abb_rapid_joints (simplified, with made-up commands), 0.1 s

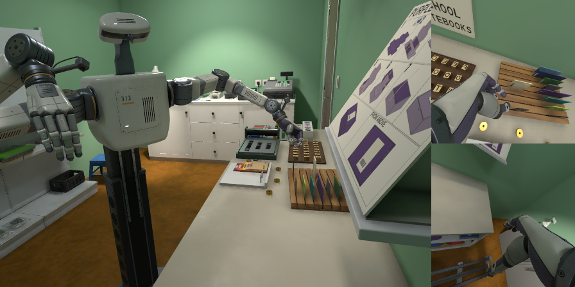R joints 73 72 -37 124 -101 99 -136, 457 -326 383, 0 0 -100, 100 0 0, 96, tips 15 -12 123, 21 106 124, 4 106 125, -13 107 122, -28 104 102. L joints 80 114 -104 97 113 -26 48, 380 626 146, 49 -56 -67, -47 -81 33, 4, tips 15 -33 124, 15 -61 125, 7 -43 74, -10 -40 66, -22 -39 60. Torso joints 773. Base. Camera 1125 -457 559, -74 60 -29, 64 76 -5
T_ROB_R: MoveAbsJ [73.3,72.3,-36.6,123.9,-101.3,98.7,-136.4], v10, fine, tool0;
T_ROB_R: g_MoveTo 96.0;
T_ROB_R: Set_thumb [15.0,-12.0,123.1];
T_ROB_R: Set_index [21.1,105.6,124.2];
T_ROB_R: Set_middle [4.0,106.3,125.3];
T_ROB_R: Set_ring [-12.5,106.7,121.6];
T_ROB_R: Set_little [-28.1,104.4,102.2];
T_ROB_L: MoveAbsJ [79.8,114.0,-104.1,97.0,113.4,-26.2,48.0], v10, fine, tool0;
T_ROB_L: g_MoveTo 4.1;
T_ROB_L: Set_thumb [14.6,-33.1,124.0];
T_ROB_L: Set_index [15.4,-61.3,125.4];
T_ROB_L: Set_middle [6.6,-43.2,73.8];
T_ROB_L: Set_ring [-9.9,-39.8,66.0];
T_ROB_L: Set_little [-21.6,-38.7,59.8];
Set_torso [773.4];
Set_base [0.0,0.0,0.0];

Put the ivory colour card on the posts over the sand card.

T_ROB_L: MoveAbsJ [86.0,108.3,-108.4,91.2,113.7,-21.8,31.0], v300, fine, tool0;
T_ROB_L: g_MoveTo 4.4;
T_ROB_L: Set_thumb [14.6,-33.2,124.0];
T_ROB_L: Set_index [15.4,-61.8,125.5];
T_ROB_L: Set_middle [6.6,-43.4,73.1];
T_ROB_L: Set_ring [-10.0,-39.9,66.1];
T_ROB_L: Set_little [-20.6,-38.6,59.8];
